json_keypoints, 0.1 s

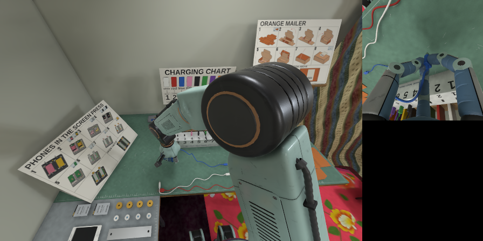R 380 201 94, 0 -13 -99, 90 43 -6, 3, tips 0 -3 146, 16 9 143, -4 6 147. Base. Camera 55 201 695, 70 -8 -71, -12 -99 0
{"arm": {"points": [380.0, 216.8, 212.8, 369.2, 195.7, 94.6, 389.8, 205.6, 93.2], "thumb": [0.0, -2.9, 145.9], "index": [15.8, 8.9, 143.4], "middle": [-3.7, 6.2, 146.9]}, "base": [0.0, 0.0, 0.000]}

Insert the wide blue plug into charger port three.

{"arm": {"points": [401.2, 183.1, 248.1, 385.4, 160.9, 130.1, 415.5, 174.8, 128.1], "thumb": [0.0, 17.6, 131.9], "index": [-3.7, -2.1, 131.9], "middle": [21.8, -12.8, 123.9]}, "base": [0.0, 0.1, 0.000]}
